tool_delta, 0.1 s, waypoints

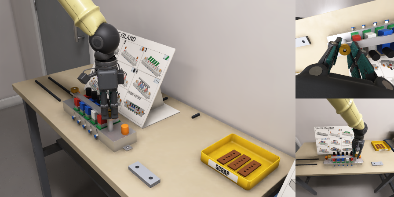R -120 456 822, 0 100 0, -20 0 98, 27. Camera 570, 0 45 89, 100 0 0

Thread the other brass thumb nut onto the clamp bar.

R500499503500501506509
